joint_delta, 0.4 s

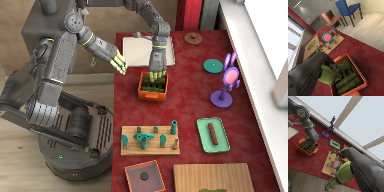R joints 126 75 -66 130 -76 110 -120, 299 -292 321, -1 0 -100, 100 -7 -1, 96, tips 15 -12 123, 21 106 124, 4 106 125, -13 107 122, -28 104 102. L joints 87 7 -83 74 105 -63 -33, 466 -128 94, 0 0 -100, 10 100 0, 5, tips 15 -32 124, 16 -60 125, 7 -44 64, -10 -42 57, -22 -41 52. Torso joints 319. Base. Camera 467 -1131 1142, -3 65 -76, 100 4 0

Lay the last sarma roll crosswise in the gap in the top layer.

L471502490502481519491495t500495498i500506498m500500500r500500500l501500501 B500500500
